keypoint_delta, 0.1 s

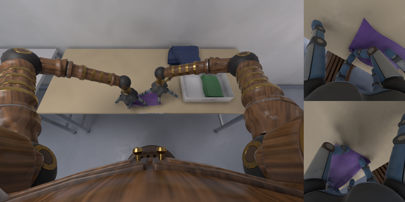R 57 883 503, 0 100 -4, -3 -3 -100, 46, tips 0 -33 178, 146 0 158, 0 33 178, -146 0 157. L -162 870 433, 0 100 0, 11 0 99, 0, tips 0 10 175, 123 0 175, 0 -8 173, -115 0 177. Base. Camera 1702, 0 89 47, 100 0 0

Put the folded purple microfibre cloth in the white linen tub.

R501502497500500510499499489t500492502i500500500m500503501r500500500 L500500500t500495496i506500495m500509494r500500500 B500500500
